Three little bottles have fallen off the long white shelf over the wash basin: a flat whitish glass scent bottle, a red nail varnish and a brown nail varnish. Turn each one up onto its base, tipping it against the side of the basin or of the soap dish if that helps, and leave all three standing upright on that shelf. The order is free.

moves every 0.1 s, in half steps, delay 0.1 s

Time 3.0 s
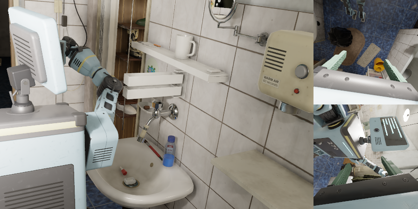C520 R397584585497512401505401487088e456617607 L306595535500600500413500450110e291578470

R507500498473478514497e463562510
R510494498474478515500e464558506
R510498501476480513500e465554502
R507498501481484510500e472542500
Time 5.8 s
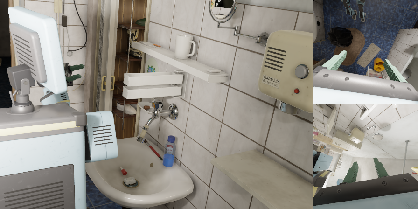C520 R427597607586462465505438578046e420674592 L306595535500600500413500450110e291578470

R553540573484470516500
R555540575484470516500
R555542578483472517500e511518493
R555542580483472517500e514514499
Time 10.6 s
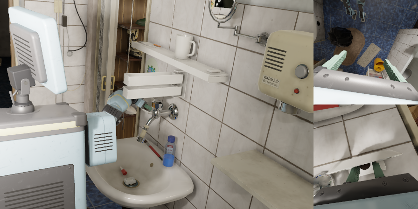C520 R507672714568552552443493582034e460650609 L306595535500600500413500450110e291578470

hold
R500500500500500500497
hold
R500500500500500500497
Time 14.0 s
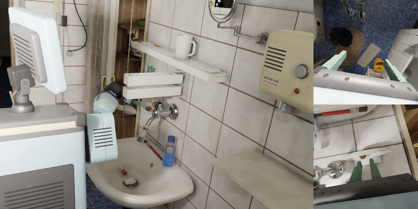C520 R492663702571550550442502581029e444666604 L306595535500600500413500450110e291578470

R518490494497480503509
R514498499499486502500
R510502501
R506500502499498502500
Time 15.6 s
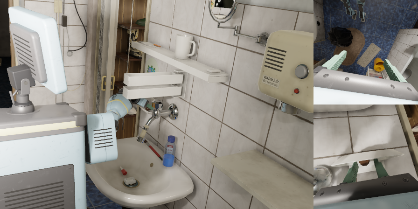C520 R508670711563552557432502573046e456662607 L306595535500600501413500450110e291578470

R508506506
R503504503
hold
hold
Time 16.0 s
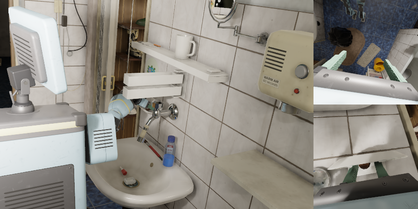C520 R510671712563552557432502573046e459660607 L306595535500600501413500450110e291578470

R500498500500500500497
hold
R500500500498500499497
hold
R500500500500500500497
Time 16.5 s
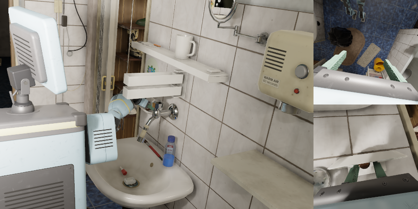C520 R510671712563552557432503573040e459660607 L306595535500600500413500450110e291578470

hold
R500500500500500500497
hold
R500500500500500500497
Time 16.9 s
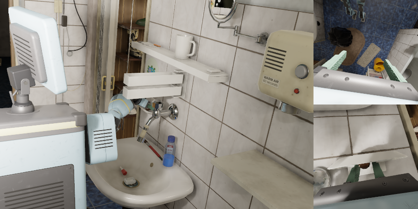C520 R510671712563552557432503573034e459659607 L306595535500600500413500450110e291578470

hold
R500500500500500500497
hold
R500500500500500500497
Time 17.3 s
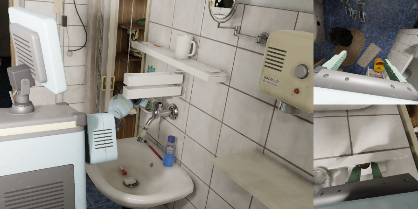C520 R510671712563552557432503573028e459659607 L306595535500600500413500450110e291578470

hold
R500500500500500500497
hold
R500498500
R500492500
R498484499
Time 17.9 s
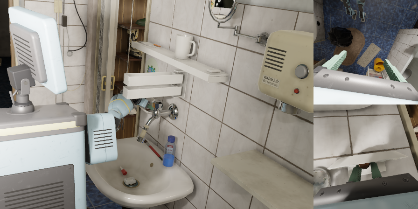C520 R510671712563553557432503573025e459659607 L306595535500600500413500450110e291578470

R497472497
R494464498
R485468493501504498500
R475478487504508498500
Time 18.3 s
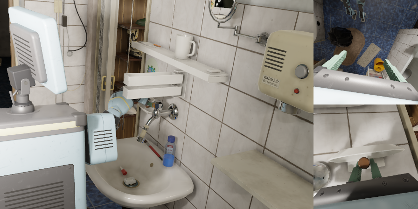C520 R509665712563552557432503573025e457657608 L306595535499600501413500450110e291578470

R460494479504514498500
R451504474504520498500
R446510471505520497500
R449508470504520495500
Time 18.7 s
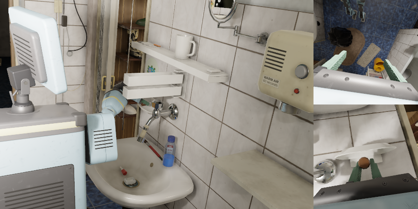C520 R501664708569550552439501579025e451660607 L306595535500600500413500450110e291578470

R460506477503516497500
R473504485503510497500
R488504493501506498500
hold
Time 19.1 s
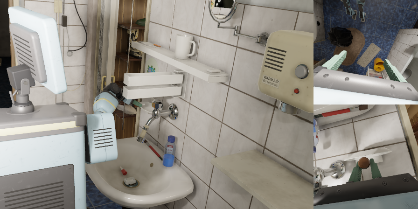C520 R492665703576547545449500586025e444664605 L306595535499600501413500450110e291578470

R500498500
hold
R500500500
R500508500
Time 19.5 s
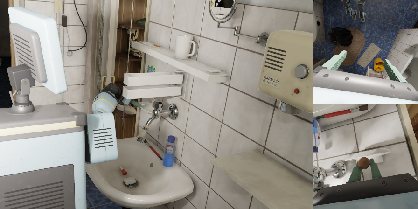C520 R492665702576547544450500586025e444664605 L306595535500600501413500450110e291578470

R500518500
R500528500
R502534501
R504538501
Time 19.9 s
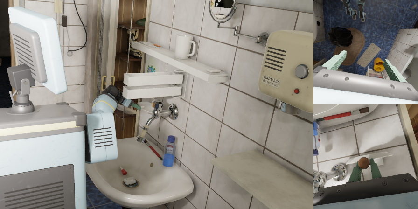C520 R492671703576547544450500586025e445667604 L306595535500600500413500450110e291578470

R509536505
R516534509
R519528511
R518522510
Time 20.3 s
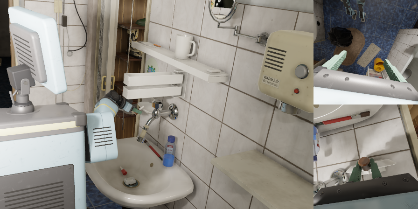C520 R494677704577547544450500586025e446668604 L306595535500600501413500450110e291578470

R512512507
R495506496
R479500488
R469500484500500500497
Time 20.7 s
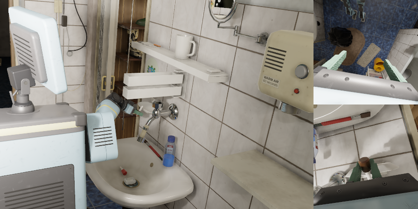C520 R495680704576547544450500586025e448667604 L306595535499600501413500450110e291578470

R472498484
R482500490
R495500496
hold
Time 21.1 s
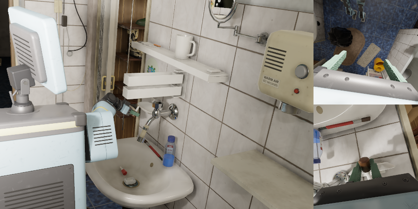C520 R490679701576547544450500586025e444672602 L306595535500600500413500450110e291578470

hold
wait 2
R499498502503496503500e505512497
R497496503506492505500e503522490
R496494502512484507500
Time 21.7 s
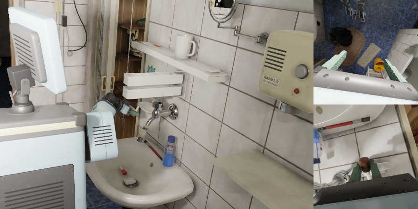C520 R490679702576547546449499586025e444673602 L306595535500600500413500450110e291578470

R493490502519478508500
R492486501523476506500
R489480501526478506500
R486476501530480504500
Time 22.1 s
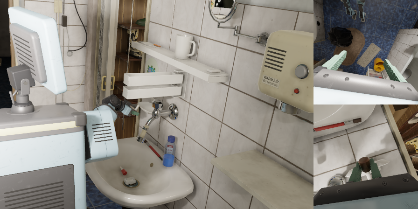C520 R488677702565544562437485576025e443682597 L306595535500600500413500450110e291578470

R484474500531482500500
R484472497532484496500
R483468496534486494500
R480466496535488493500
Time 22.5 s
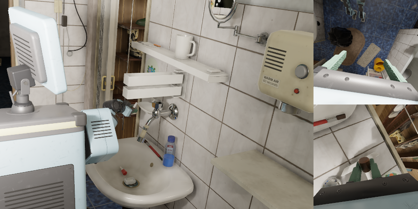C520 R485671702555528579428469562025e443691590 L306595535500600500413500450110e291578470

R478464495535492490500
R478462495533494489500
R478458495534494487500
R477456494534496484500
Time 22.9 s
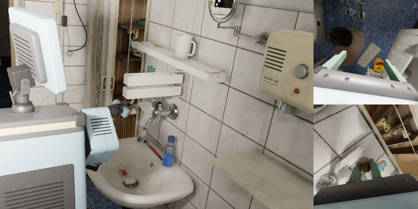C520 R481664701550503586421460547025e444697585 L306595535500600500413500450110e291578470

R477454494533496483500e481504489
R475450495531496482500e480498493
R475446495531496482500e494498500
R473442495528494479500
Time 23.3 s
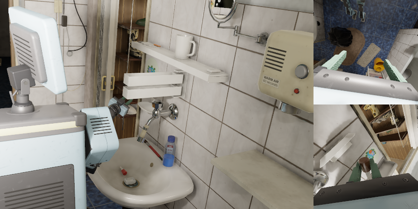C520 R476653699546475585415460534025e441698582 L306595535499600501413500450110e291578470

R473434498525494474500
R474420499522492471500
R477416502516490472500
R485424503508492478500
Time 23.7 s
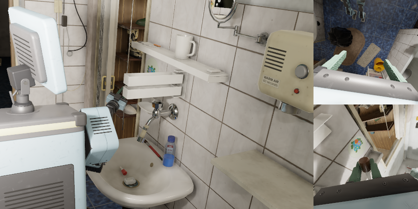C520 R470639699535452580407472523025e449698584 L306595535500600500413500450110e291578470

R492436504500496484500e452472517
R496440502500496487500e390450520
R496440499500496487500e364422522
R494440500495500488500e379402523
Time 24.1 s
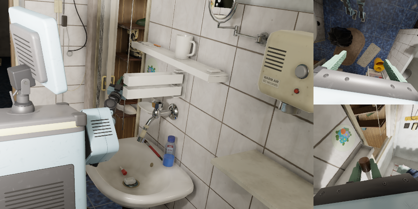C520 R468623699524445580403484518025e439691589 L306595535499600501413500450110e291578470

R497436503492500488500e414400525
R505430504491502489500
R514416502488510493500
R521402497485516496500
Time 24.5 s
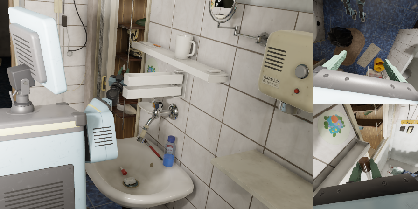C520 R467610700519447583402494519025e420670594 L306595535500600500413500450110e291578470

R526400493486522498500e460366508
R535406493486528501500
R540414492486532504500
R546428492486534507500
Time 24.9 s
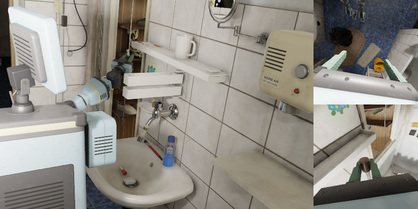C520 R473588699532455584406498534025e412643597 L306595535500600501413500450110e291578470

R549436491488534511500
R552444491488534511500
R556456492485532511500
R558466494484530513500
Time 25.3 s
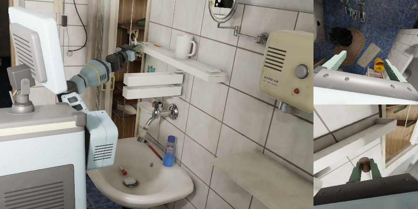C520 R484574697555466576418496557025e413620595 L306595535500600500413500450110e291578470

R561474496483530514500
R564482499482526516500
R566492503480522515500
R563500509481518513500
